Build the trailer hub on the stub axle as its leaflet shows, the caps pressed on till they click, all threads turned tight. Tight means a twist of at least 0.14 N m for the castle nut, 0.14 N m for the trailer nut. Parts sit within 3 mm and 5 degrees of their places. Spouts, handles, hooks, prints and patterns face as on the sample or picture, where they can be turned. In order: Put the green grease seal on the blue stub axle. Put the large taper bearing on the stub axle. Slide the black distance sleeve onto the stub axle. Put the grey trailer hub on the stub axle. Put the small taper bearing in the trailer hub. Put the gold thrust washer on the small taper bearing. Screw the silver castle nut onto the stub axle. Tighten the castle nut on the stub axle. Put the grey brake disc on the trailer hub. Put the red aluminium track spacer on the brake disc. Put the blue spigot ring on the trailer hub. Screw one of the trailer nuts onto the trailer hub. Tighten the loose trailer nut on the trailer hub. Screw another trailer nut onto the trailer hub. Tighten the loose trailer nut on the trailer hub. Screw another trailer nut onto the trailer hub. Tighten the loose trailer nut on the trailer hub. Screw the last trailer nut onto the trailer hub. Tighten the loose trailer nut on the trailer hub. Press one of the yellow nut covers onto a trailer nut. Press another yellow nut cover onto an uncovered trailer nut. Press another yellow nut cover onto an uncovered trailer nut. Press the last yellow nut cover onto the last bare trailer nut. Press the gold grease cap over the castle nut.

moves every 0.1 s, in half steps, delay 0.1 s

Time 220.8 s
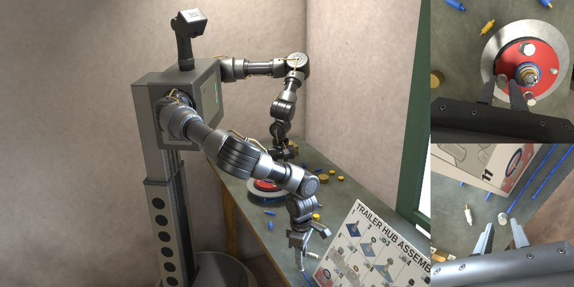C525 R554733505500600500454500411034e508626490 L556722628500600500400500501027e581616670

L499502502501378498500
L500500500500380500500
L500500500500378500500e503516510
L500500500500378500500
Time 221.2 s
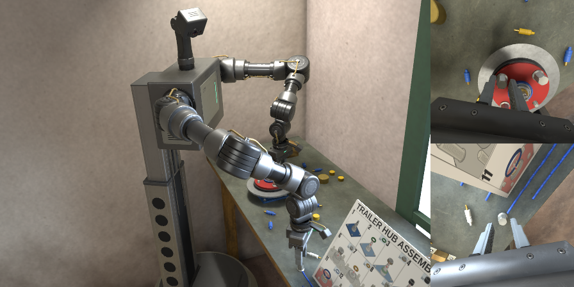C525 R554733505500600500454500411034e509625490 L556722628500600500435500424027e582620672

L500498500500376500500
L500498500500378500500e501510506
L499500502500378500500
L499500502500380500500
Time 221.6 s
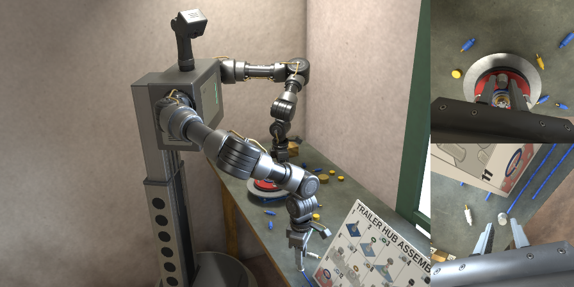C525 R554733505500600500454500411034e508626490 L556722628500600500516500401027e582624674

L500500500500378500500
L500500500500378500500
L500500500500376500500e498508499
L500500500500378500500e499488492
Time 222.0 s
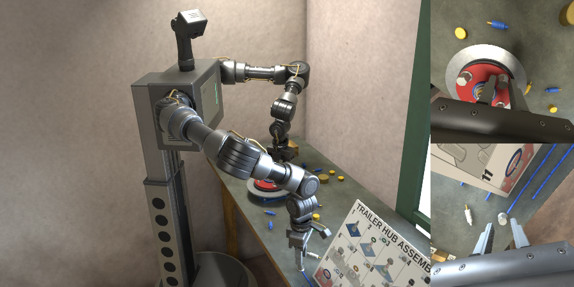C525 R554733505500600500454500411034e508626490 L555722628500600500586500449027e583627676

L500500500500378500500
L500500500500384500500e500502500
L499500502500424500500
L500500500500470500483
